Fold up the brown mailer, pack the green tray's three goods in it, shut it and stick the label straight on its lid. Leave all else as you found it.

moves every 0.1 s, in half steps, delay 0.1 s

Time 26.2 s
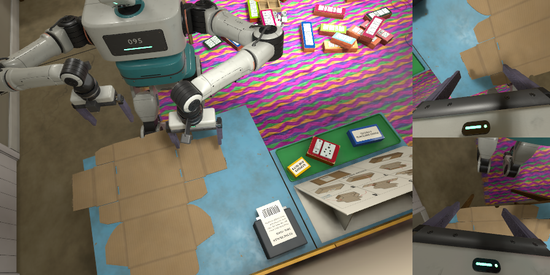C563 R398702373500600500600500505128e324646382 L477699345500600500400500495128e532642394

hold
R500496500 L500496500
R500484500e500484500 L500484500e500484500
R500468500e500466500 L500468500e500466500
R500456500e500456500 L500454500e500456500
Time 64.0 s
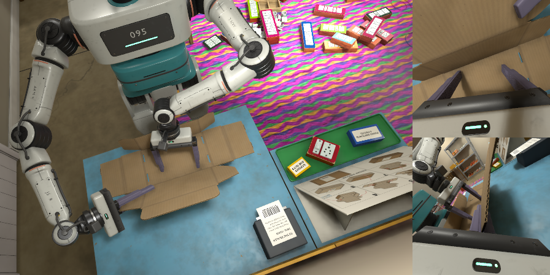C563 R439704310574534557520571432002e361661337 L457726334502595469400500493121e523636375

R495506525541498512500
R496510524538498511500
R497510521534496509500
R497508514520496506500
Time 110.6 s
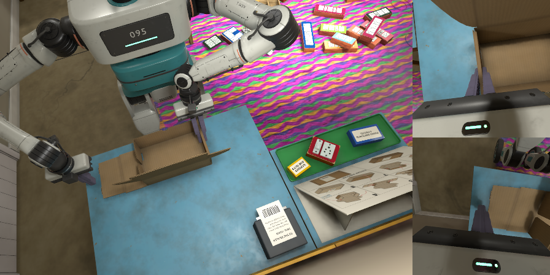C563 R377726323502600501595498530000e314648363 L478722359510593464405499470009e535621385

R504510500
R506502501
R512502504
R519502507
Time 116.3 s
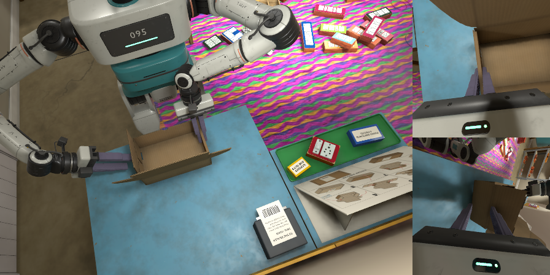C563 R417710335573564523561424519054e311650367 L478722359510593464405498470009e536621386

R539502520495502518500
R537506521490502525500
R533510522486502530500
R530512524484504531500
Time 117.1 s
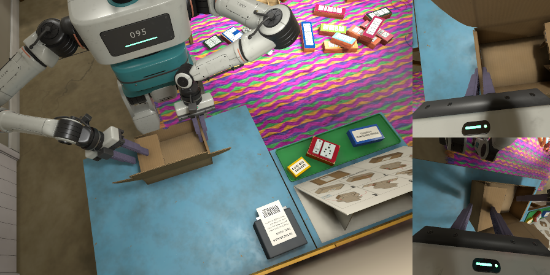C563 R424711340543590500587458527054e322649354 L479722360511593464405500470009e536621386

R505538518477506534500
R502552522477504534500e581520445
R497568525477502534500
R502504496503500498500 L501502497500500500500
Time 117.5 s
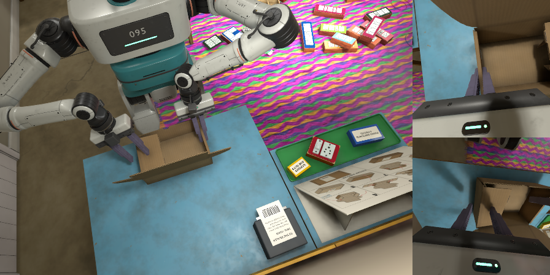C563 R424709340527594480594479528053e330648347 L479722360511593464405500470009e536621385

hold
hold
hold
hold
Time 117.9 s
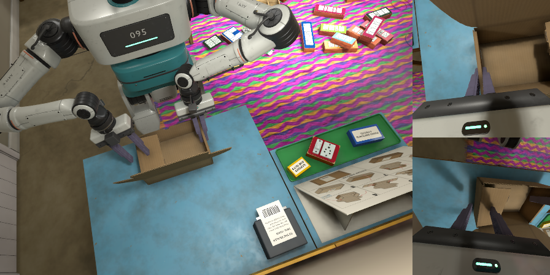C563 R424709340529594481593477528054e330648348 L479722360512593464405500470009e536621386

hold
hold
hold
R502502499511496488500
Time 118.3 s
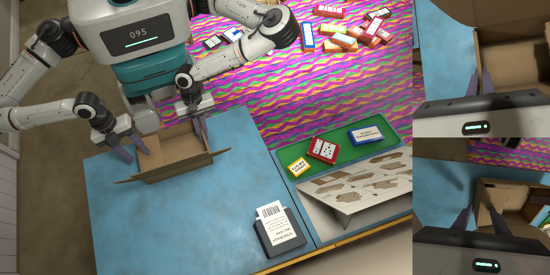C563 R424709340528594481593478528054e330648347 L479722360512593464405501470009e536621385

R504502500522494474500 L499502498
R501500497524494468500
R502498496525494465500
R505498497525492465500
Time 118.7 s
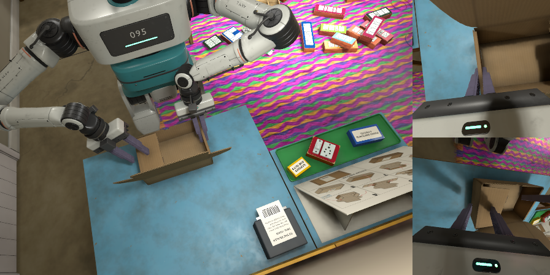C563 R424709340546589497586456527054e318648358 L479722359511593464405500470009e536621386

R505500497523492466500
R505502497522492467500
R504502495517494470500
R502500496510496482500
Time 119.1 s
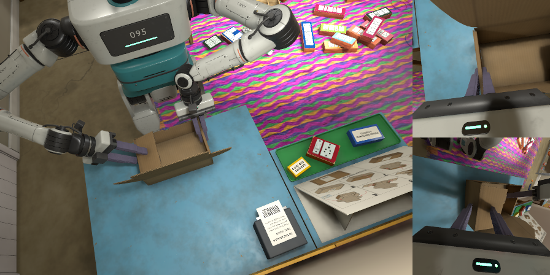C563 R425708339567573516570432522054e314650363 L479722359511593464405500470009e536621385

hold
hold
hold
R506506501494502513500
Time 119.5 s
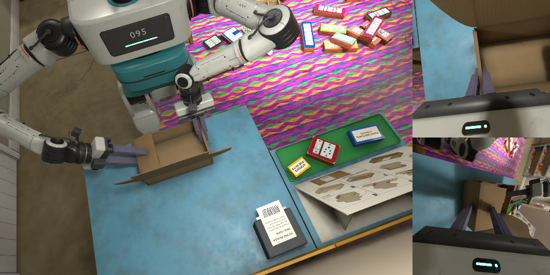C563 R426708339570569519566427520054e314650363 L479722359511593464405500470009e536621385

R507508503487502525500
R507510503485504529500
R505512504485504529500
R503512505483504530500
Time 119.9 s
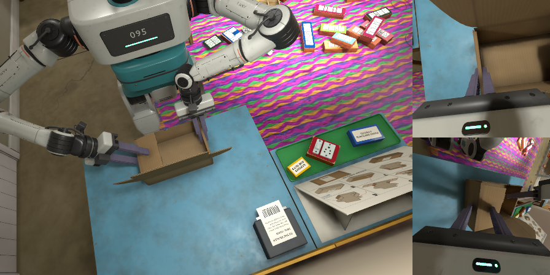C563 R427710339558581510577442525054e318650358 L479722359512593464405500470009e536621385

R503510505483504530500
R502512506483504530500e544494458
R502514506482504528500
R502512506484502527500
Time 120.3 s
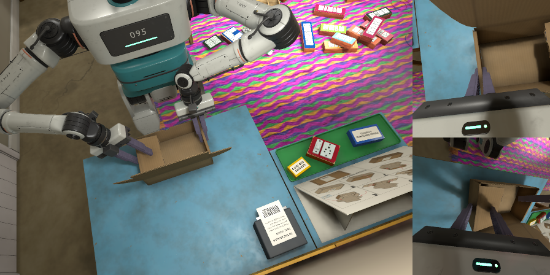C563 R427712340539592497589464528054e328649349 L479722359511593464405500470009e536621385

R499510506486502523500
R499508503491502515500
hold
hold
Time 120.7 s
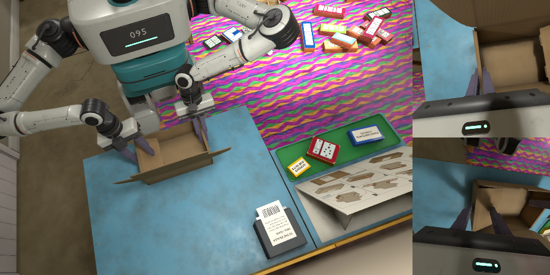C563 R427713341526596487593479529054e335649344 L479722359511593464405500470009e536621385

hold
R494516509491500508500
R489528512480500517500
R484534515478500521500
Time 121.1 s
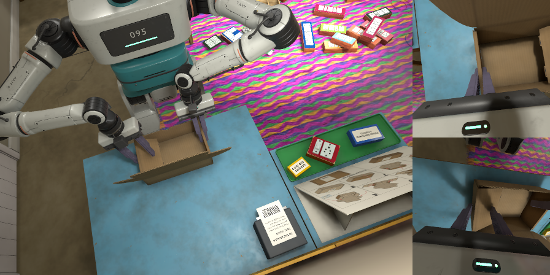C563 R426715341522596482594484530054e338650342 L479722360511593464404500471009e536621386

R479532511477502520500
R475530509480500517500
R475526506483500514500
R483516504489500509500
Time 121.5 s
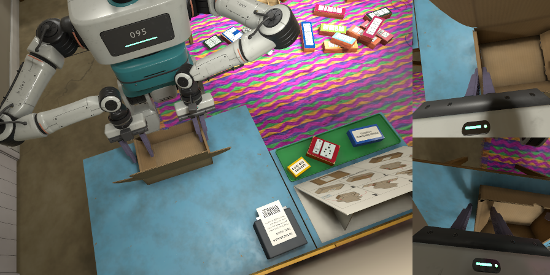C563 R422721343510593466595501530054e346654340 L479722360511593464404500471009e536621386

hold
hold
R498502501501500502494 L502502499500498500515
R498502501
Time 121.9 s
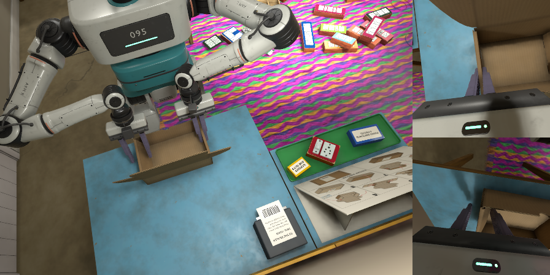C563 R421722343507592463595505530054e347655340 L479722360511593464404500471009e536621386

hold
R498502501501500502494
hold
R500500500500500500494
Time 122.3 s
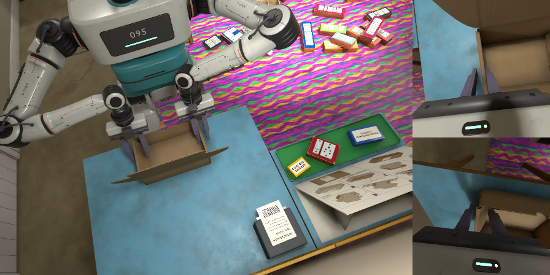C563 R421722344507593463595505530043e347655340 L479722360511593464405500470024e536621386

hold
R499500498500500500494
hold
R497500499500500500494
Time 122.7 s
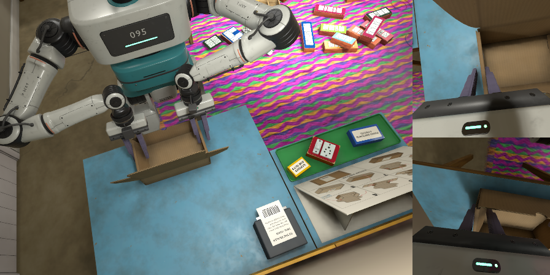C563 R421722344507593463595504530031e347655340 L479722359511593464405500470024e536621385

hold
R497502499499500503494
hold
R496504498499500506494
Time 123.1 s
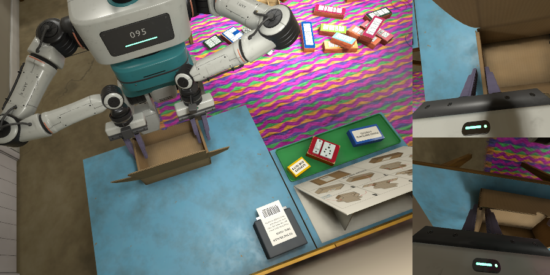C563 R421722344509593463595502530022e345655340 L479722359511593464405500470024e536621385

hold
R497504499499500506494
hold
R499504498498500508494
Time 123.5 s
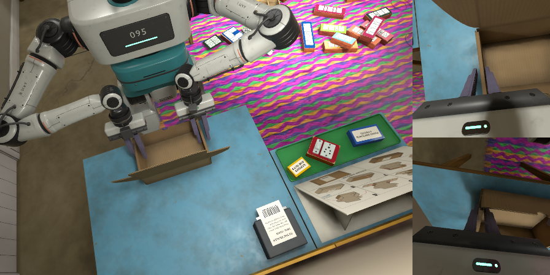C563 R421722344510593464595501530017e344655341 L479722359512593464405500470024e536621385

R499502498
hold
R496504498499500506495 L500496500501500502500
R497504499499500506495 L498472501505500504500
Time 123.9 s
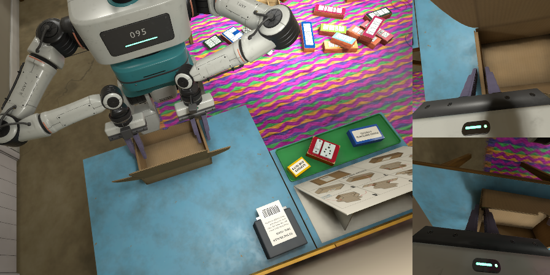C563 R421722344510593464595501530012e344655341 L479722359511593465405500470024e536621386

L498442501509500506500
R499502498498500508497 L497412499515500509500
L494398499518502513500
R499502498499500506497 L485412495514502517500
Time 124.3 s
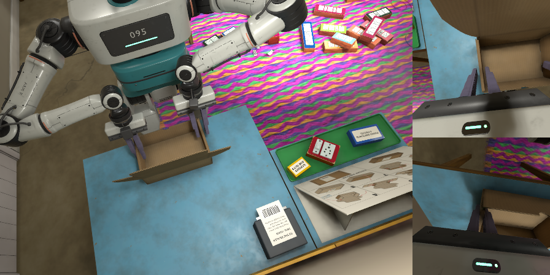C563 R421722344509593463595502530009e345655340 L478704359504596474405496470024e542610395

L474438488508502521500
R499502498499500503497 L451468472502504529500
R499502498500500500500 L428490458495506541500e518532503
R499502498502500499500 L411500450492508548500e515546493
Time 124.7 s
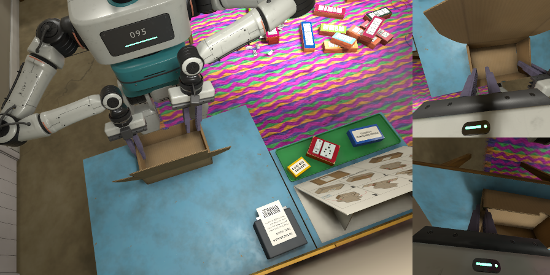C563 R421722343510593464595501530008e344655341 L468695354481595476407475473024e547612399

R499500498501500497500 L400502448490508547500e504552481
R500500500501500494500 L388504444492508539500e476548456
R500500500503500493500 L378506443495508529500e449540435
R500500500503500493500 L376506444496506524500e435534432
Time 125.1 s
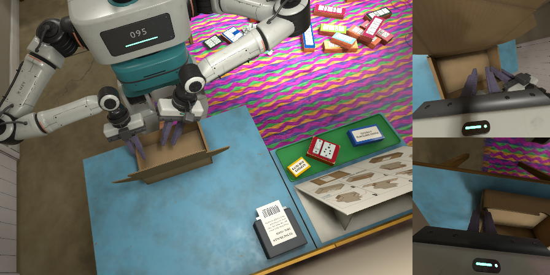C563 R421722343514593465595497530008e341654342 L444696342454585473417448480024e541621390

R500500500 L385508450496504519500
R500500500500500500500 L409510461495504515500
R500500500499500506500 L435514473496504512500
R501500502498500508500 L464526485
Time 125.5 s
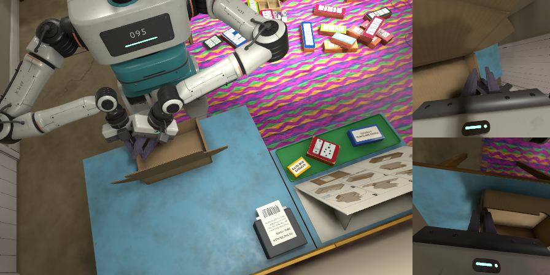C563 R421722343513593465595498530008e341654342 L424698333443578473423438484024e529628380

R501500502497500507500 L486536493
L496526498
R499500498
R499500498501500502500
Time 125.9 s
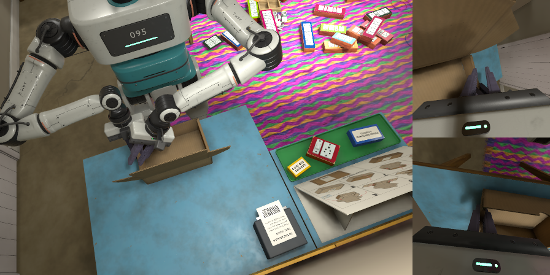C563 R421722344511593464595501530008e343655341 L422703332443577473423438485024e527632378

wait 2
R500500500
hold
L500508500
L501518502
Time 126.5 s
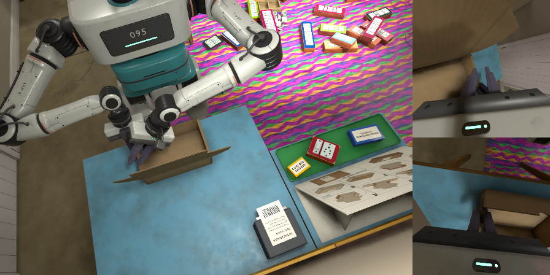C563 R421722343511593464595501530008e343655341 L422704332443577473423438485024e527632378

L501526502
L503532501
L503542501
L503554501
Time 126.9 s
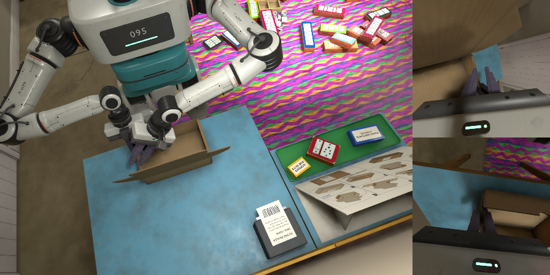C563 R421722343511593464595501530008e343655341 L422705332441576472425436486023e528634379

L503558501
L504558502
hold
hold
hold
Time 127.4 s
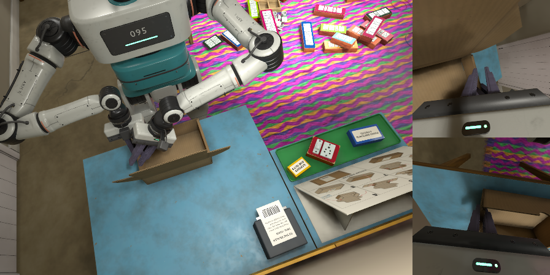C563 R421722343511593464595500530008e343655341 L422705332440575472426435486022e529635379

hold
R500502496500500500500
hold
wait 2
R500504496500500500500
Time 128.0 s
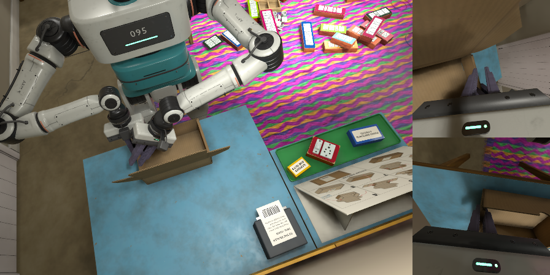C563 R421722343511593464595500530008e342655342 L422705332440574472426434486022e529635379

hold
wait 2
R500504496500500500505
L506560501
hold
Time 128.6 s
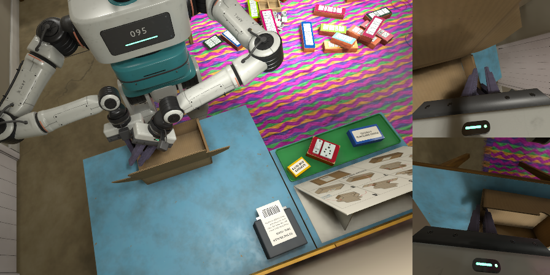C563 R421722343512593464595499530008e342655342 L421705332439574472426434486022e529635379

L506560501
R500502496 L503554501
hold
hold
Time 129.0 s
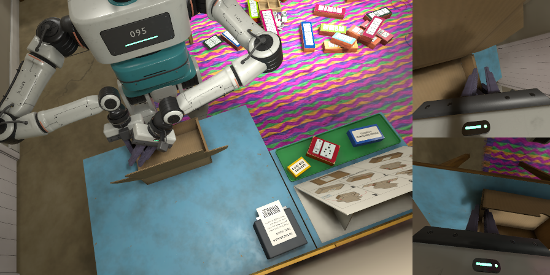C563 R420723343512593464595500530013e342655342 L421705332439574472426434486022e528635379

hold
hold
hold
hold
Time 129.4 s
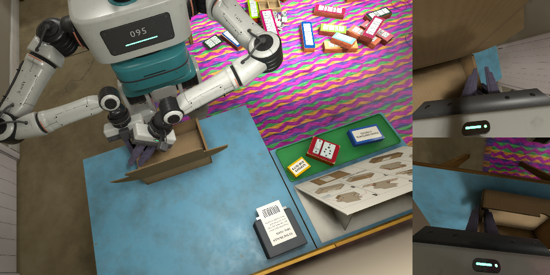C563 R421723343512593464595500530013e342655342 L421705332439574472426434486022e528635379

hold
R501502497501500502497 L505538504504500491540
L502520503504502491540
L496494505503502493540
L498470508503502493540
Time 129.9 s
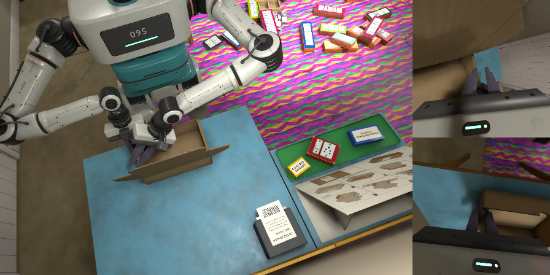C563 R421723343511593464595500530013e343655341 L422705332441576473424436485024e528634378

L535460521506492491540
R499500498500500500497 L578468533511480488540e549448535
L607476541515472486526e560444549
L619478545519466485500
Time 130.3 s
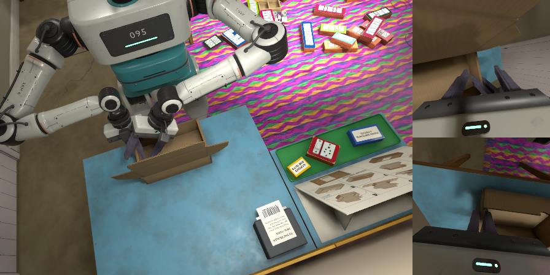C563 R421723343511593465595500530009e342655342 L432698337449582473422443474094e536624385

L623480540520458487500
R502500499 L624484530520450490500
R512498485499500503500 L616490518517444494500e547474562
R524498468 L609496511514440496500e537478557
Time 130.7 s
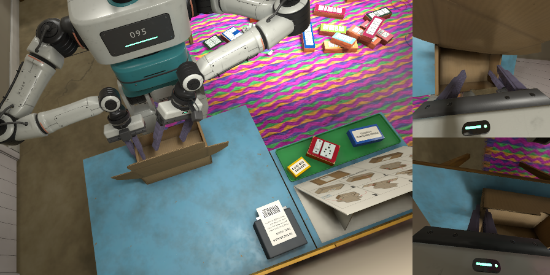C563 R421723342511593465595500530009e344654341 L459694345466589470432455442094e549617400

R532500453498498501500 L606498506512440497500
R535500444 L604498507512440497500
R538500440 L602496508512440497500
R538500440500500500500 L602496508513440499500
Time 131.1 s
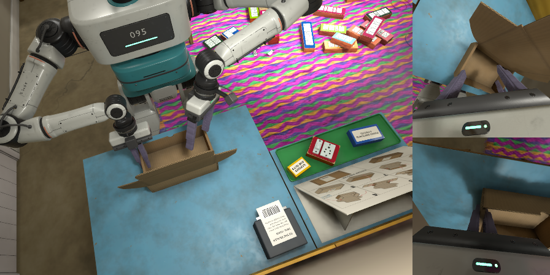C563 R428722332511593464595501531009e349653338 L482693347482593467466462414094e556615412

R533500451500498500500 L602496508513440499500e519494545
R524500463 L602496508512440497500e516494540
R513500480 L599496510511440498500e514498536
L596498510509440499500
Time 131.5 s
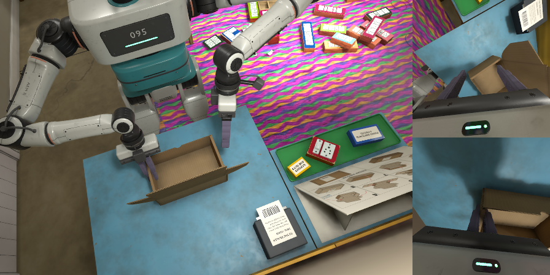C563 R435722322511593465595501532009e353652337 L505691349497596471508471405094e560615421

L586502504506442501500
L574506500501442502500
L561510494496440505500
L551512491491440508500
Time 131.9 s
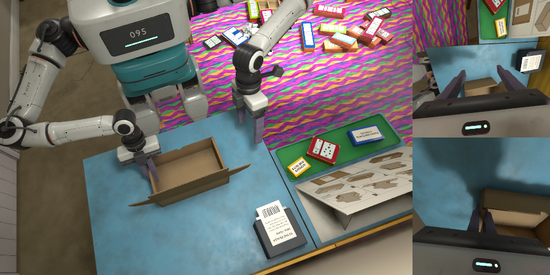C563 R435722322511593464595501532009e353652337 L524692349508596474555474421094e562618427

L548512490490440506500e506508513
L546512490490442506500e504504510
L545512488488442508500e504506510
L546512490487442509500e503510508
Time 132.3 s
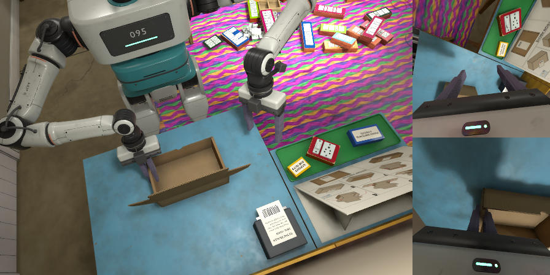C563 R435722322511593464595501532009e353652337 L533695348514595472583474450094e564619430

L547512491488440508500e503508505
L545512493488440508500
L544514491488442508500
L547514491489442509500
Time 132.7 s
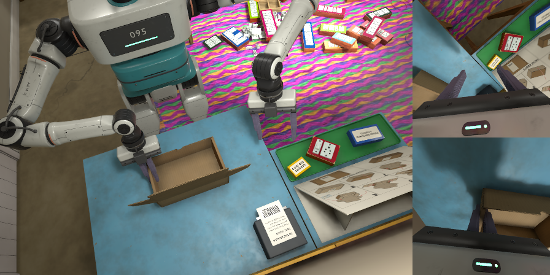C563 R435722322511593464595501532009e353652337 L543697346521594471597477494094e564622430

L547512491489440509500
L545512493488440508500
L545512493488442508500e498498494
L545514493488442508500
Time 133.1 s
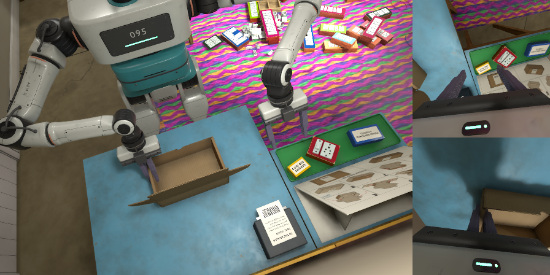C563 R435722322511593464595501532009e353652337 L553700344527593474591485540094e564623429

L545512493488442508500
L543514494489442509500
L542512495490446506500
L541514497492454505500
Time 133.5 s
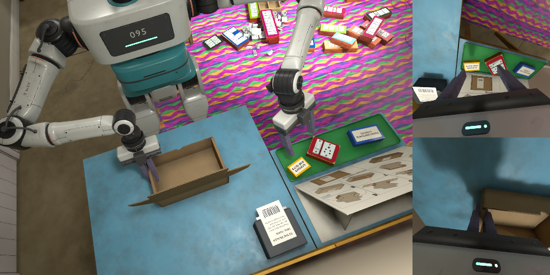C563 R435722322511593464595501532009e353652337 L563703343531593480565495576094e564624426

L551524505493466504500
L562534512495478503500
L560536516
L549530516
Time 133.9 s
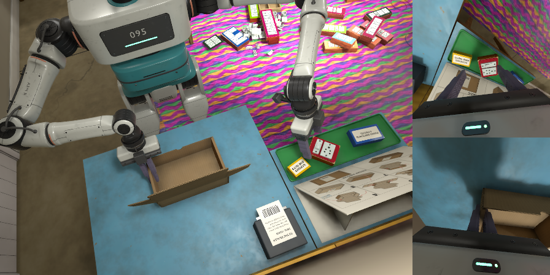C563 R435722322511593464595501532009e353652337 L577710345532593483546500589094e565628428

L527518509
hold
L500500500
hold
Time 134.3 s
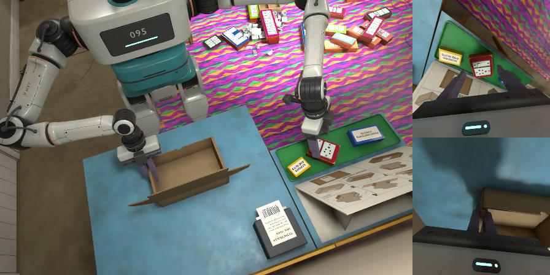C563 R435722322511593464595501532009e353652337 L580712346533593483547500589094e565629429

L502502499
L510518496500498500500e497496488
L517536494e496504483
L519540493
L515540493
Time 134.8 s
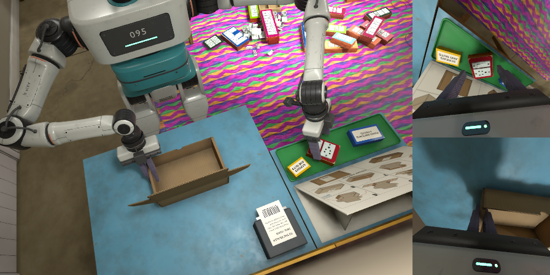C563 R435722322511593464595501532009e353653337 L583719345533593483546500589094e565630427

L510536494
L510532496
L504520500
hold
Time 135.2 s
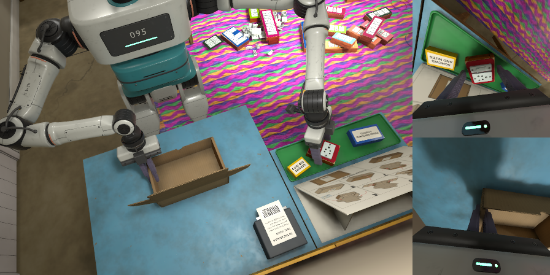C563 R435722322511593464595501532009e353652337 L585725344533593483546500589094e564633424

hold
L500500500
R500500500500500500523 L500500500500500500497
hold
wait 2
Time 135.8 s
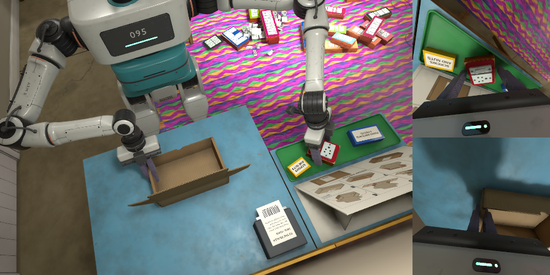C563 R435722322511593464595501532009e353653337 L585725344533593483546500589091e564633424

L500500500500500500497
hold
L500500500500500500497
hold
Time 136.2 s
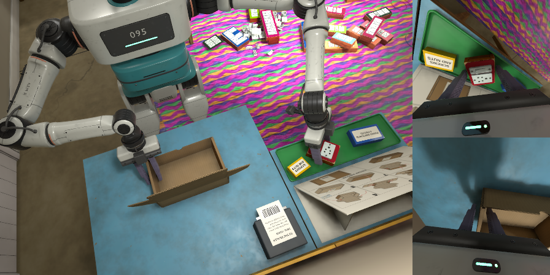C563 R435722322511593464595501532032e353653337 L585725344533593483546500589085e564633424

L500500500500500500497
hold
L500500500500500500497
hold
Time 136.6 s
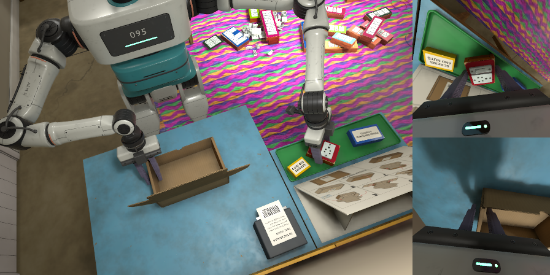C563 R435722322511593464595501532032e353652337 L585725344533593483546500589079e564633424

L500500500500500500497
hold
L499500498500500500497
hold
R500496500
